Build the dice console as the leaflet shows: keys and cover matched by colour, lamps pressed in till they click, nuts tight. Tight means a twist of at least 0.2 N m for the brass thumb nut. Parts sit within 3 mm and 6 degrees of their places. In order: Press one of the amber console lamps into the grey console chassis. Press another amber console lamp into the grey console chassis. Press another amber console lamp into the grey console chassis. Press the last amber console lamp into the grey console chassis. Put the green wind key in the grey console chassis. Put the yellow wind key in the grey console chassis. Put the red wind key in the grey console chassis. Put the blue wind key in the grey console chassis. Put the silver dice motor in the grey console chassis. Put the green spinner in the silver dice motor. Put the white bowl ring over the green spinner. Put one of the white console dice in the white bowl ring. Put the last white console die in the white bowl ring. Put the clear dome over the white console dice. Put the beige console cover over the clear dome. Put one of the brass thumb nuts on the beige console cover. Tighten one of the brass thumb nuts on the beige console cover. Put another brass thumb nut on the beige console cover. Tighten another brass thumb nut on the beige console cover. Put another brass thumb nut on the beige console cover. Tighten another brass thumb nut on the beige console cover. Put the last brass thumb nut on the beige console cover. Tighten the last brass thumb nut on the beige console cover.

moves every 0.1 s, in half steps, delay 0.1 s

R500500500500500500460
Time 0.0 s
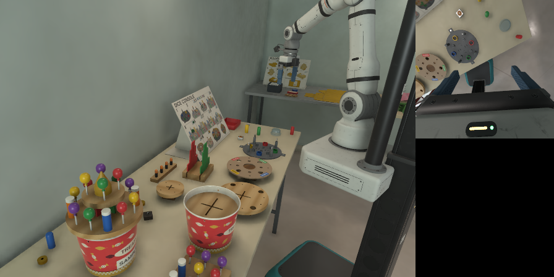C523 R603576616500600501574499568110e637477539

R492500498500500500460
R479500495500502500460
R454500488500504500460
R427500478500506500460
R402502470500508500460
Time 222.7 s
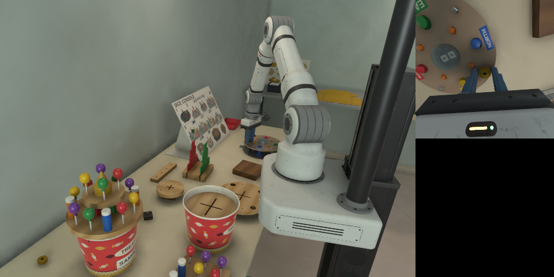C523 R559647585500600500442500418030e566513532

R498500500500384500500
R498500500500384500500
R500500500500384500500
R502498500500384500500
R502498498500384500500
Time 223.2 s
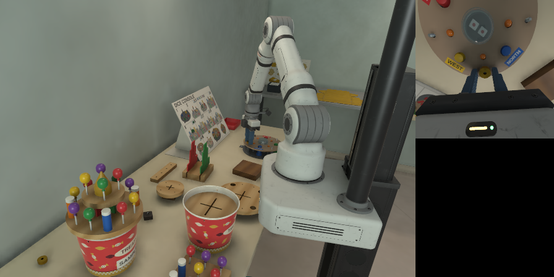C523 R559647585500600500543500410030e566513532

R500500498500384500500
R500500500500384500500
R500500500500384500500
R500500500500384500500
R500500500500384500500
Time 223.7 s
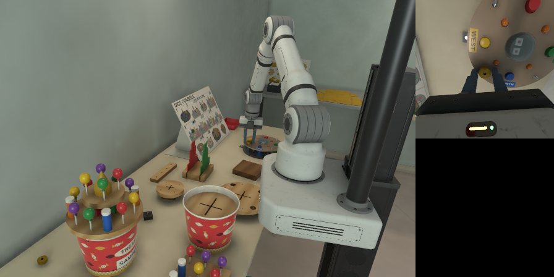C523 R559647585500600501600500493030e566512532

R500500500500384498500
R500500500500384498500
R500500500500384500500
R500500500498386500500
R500500500500386500500
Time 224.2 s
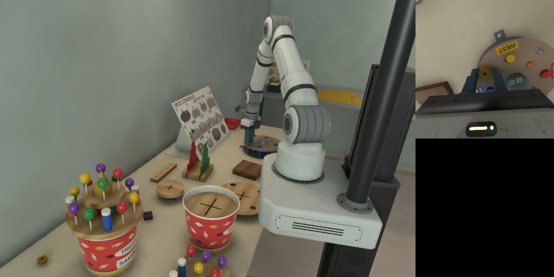C523 R559647585500600501555499584030e566513532

R498498500500384500500
R500498500500384500500
R500500500500384500500
R500500500500384500500
R500500500500384500500
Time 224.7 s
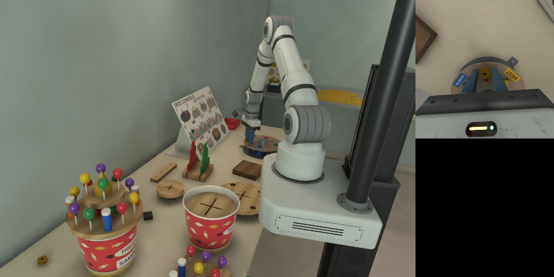C523 R559647585500600501455500589030e566513532

R500500500500392500470
R500500500500432500500
R500500500502474500500
hold
R500498500500500500500
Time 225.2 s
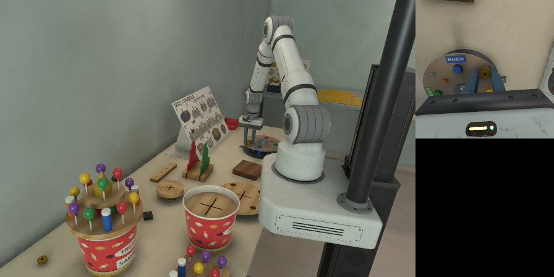C523 R559647585500600501407500536025e566513532

hold
R500498500500508500500
R500500500500548500500
R500500500500590500500
R500500500500612500500
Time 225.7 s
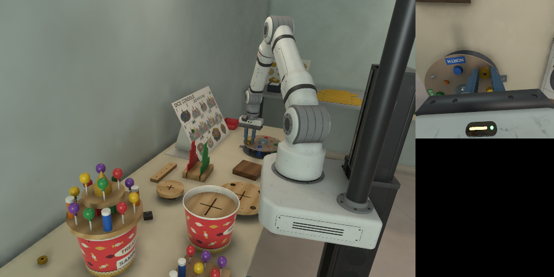C523 R559647585500600501412500548024e566513532

R500500500500616500500
R500500500500616500500
R500500500500616500500
R500500500500616500500
R500500500500616500500
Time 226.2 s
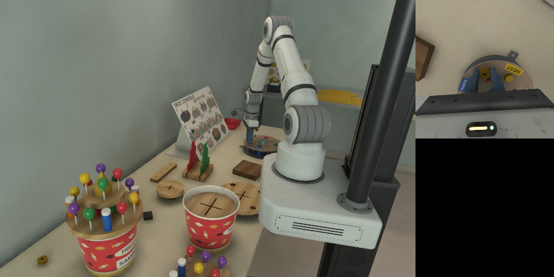C523 R559647585501600501497499600024e566513532

R500500500500616500500
R500500500500616500500
R500500500500616500500
R500500498500616500500
R500500498500616500500
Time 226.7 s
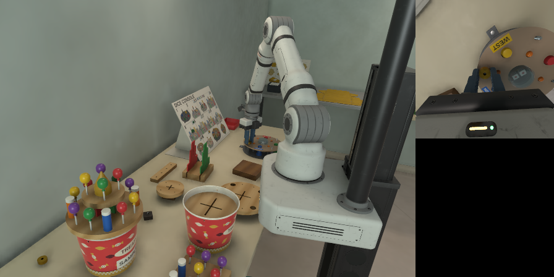C523 R559647585501600500586499551024e566513532

R500500498500616500500
R500500498500616500500
R498500498500618500500
R498500498500618500500
R498500500500616500500
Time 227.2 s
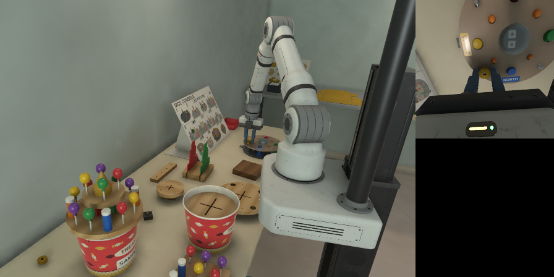C523 R559647585500600500587500450024e566513532

R498500500500616500500
R498500500500616500500
R498500500500616500500
R498500500500616500500
R498500500500616500500
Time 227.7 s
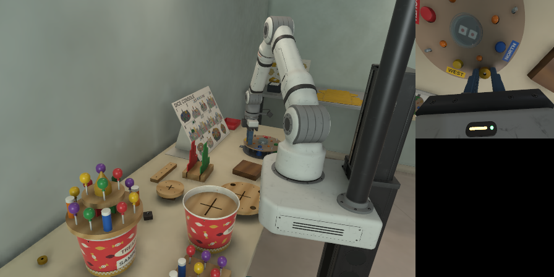C523 R559647585500600500499500400024e566513532

R498500500500616500500
R498500500500616500500
R498500500500608500500
R498500500500570500500
hold
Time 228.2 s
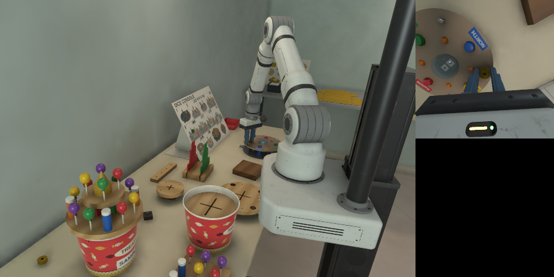C523 R559648585500600500413500450024e566513532

R498500500500504500500
hold
R498500500500500500510
R498500500500500500506
hold
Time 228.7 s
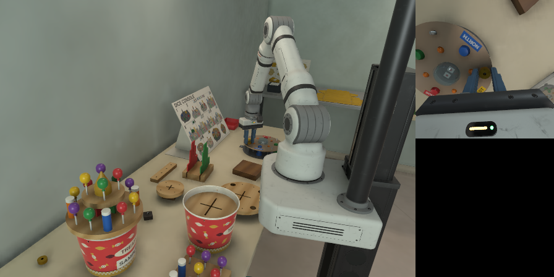C523 R559648585500600500408500462031e566513532

hold
R502500500500490500500
R500500500500452500500
R500498500500410500500
R500498500500388500500
